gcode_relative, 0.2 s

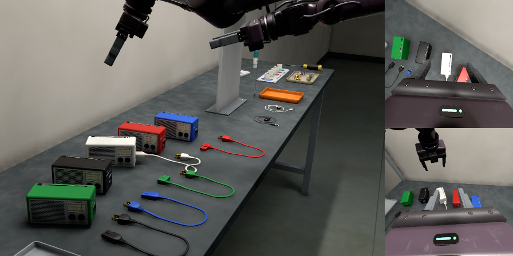R 616 265 1140, 44 83 -34, 88 -47 0, 46. L 670 524 1096, 10 45 -89, 97 -22 0, 90. Camera -464 658 1319, 90 -28 -34, -28 -96 5

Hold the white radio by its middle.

T2 G91 G1 X0.3 Y-0.4 Z-0.2
